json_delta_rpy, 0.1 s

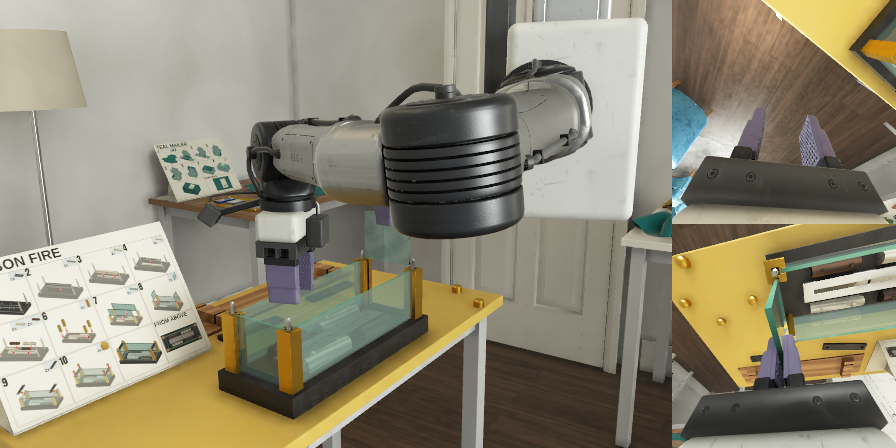R 342 -267 1055, 0 0 -100, 37 93 0, 5. L 340 361 1109, 0 0 -100, -1 -100 0, 44. Base. Camera 74 1080 1369, 27 -94 -23, -96 -27 -3

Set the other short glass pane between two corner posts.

{"right": {"position": {"x": -0.4, "y": -0.5, "z": -2.2}, "grip": 0.00}}
